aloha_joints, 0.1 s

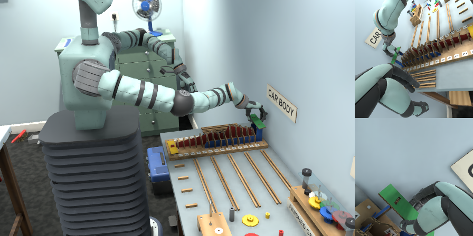R joints 71 17 -64 52 42 -56 75, 681 -17 84, 21 4 -98, 97 9 21, 28, tips 12 18 104, 17 59 105, 3 59 105. L joints 52 78 -59 129 77 -53 38, 408 193 137, 0 0 -100, -70 71 0, 30, tips 12 -18 105, 18 -60 106, 4 -61 105. Torso joints 286. Base. Camera 265 -1309 751, 5 90 -43, 100 -8 -5
[0.903, 1.365, -1.034, 2.247, 1.352, -0.929, 0.663, 0.37, 0.012, -0.018, 0.105, 0.018, -0.060, 0.106, 0.004, -0.061, 0.105, 1.248, 0.291, -1.114, 0.909, 0.726, -0.985, 1.312, 0.35, 0.012, 0.018, 0.104, 0.017, 0.059, 0.105, 0.003, 0.059, 0.105, 0.286, 0.000, 0.000, 0.000]

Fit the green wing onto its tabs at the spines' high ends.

[0.902, 1.365, -1.034, 2.248, 1.352, -0.929, 0.663, 0.37, 0.012, -0.018, 0.105, 0.018, -0.060, 0.106, 0.004, -0.061, 0.105, 1.246, 0.295, -1.113, 0.919, 0.725, -0.993, 1.318, 0.38, 0.012, 0.017, 0.104, 0.017, 0.060, 0.105, 0.003, 0.060, 0.105, 0.286, 0.000, 0.000, 0.000]
